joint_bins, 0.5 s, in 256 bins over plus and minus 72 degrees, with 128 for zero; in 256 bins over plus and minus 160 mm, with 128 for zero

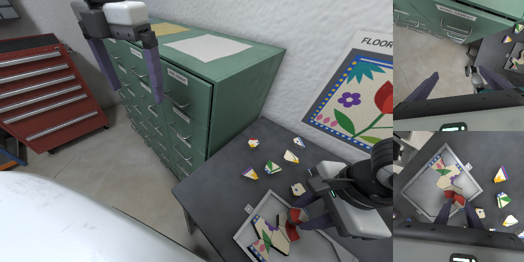R joints 81 51 -85 127 -96 91 -31, 353 -181 72, 0 1 -100, 96 29 1, 40. L joints -16 131 36 107 131 -91 36, 374 302 312, 0 0 -100, 0 -100 0, 128. Torso joints 331. Base. Camera 143 33 500, 63 29 -72, 41 -91 0

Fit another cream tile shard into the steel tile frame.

127 140 125 136 126 125 93 61 128 128 128 128 128 128 128 255 128 128 128 128
